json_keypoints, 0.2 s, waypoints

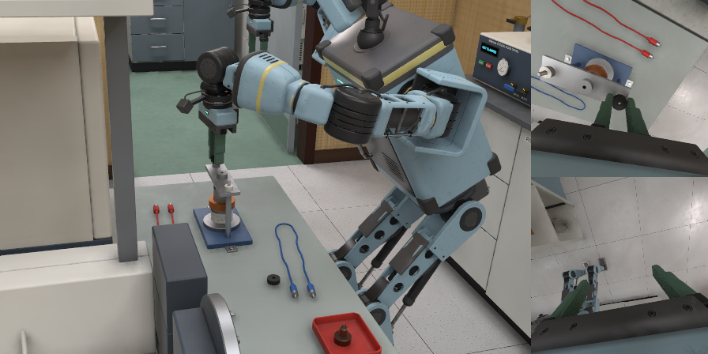R 305 -421 215, 0 0 -100, 0 -100 0, 110. L 585 198 151, 1 0 -100, 14 -99 1, 23. Base. Camera 901 1500 716, -29 -86 -42, -95 30 4
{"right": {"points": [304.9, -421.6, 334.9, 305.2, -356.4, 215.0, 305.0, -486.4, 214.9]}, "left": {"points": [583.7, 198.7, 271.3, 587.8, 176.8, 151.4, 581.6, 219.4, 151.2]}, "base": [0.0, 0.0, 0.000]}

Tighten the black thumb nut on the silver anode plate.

{"right": {"points": [304.8, -421.2, 335.1, 305.1, -356.1, 215.1, 304.9, -486.1, 215.0]}, "left": {"points": [583.5, 199.8, 271.3, 585.0, 182.2, 151.4, 584.0, 216.2, 151.2]}, "base": [-0.1, 0.1, 0.000]}
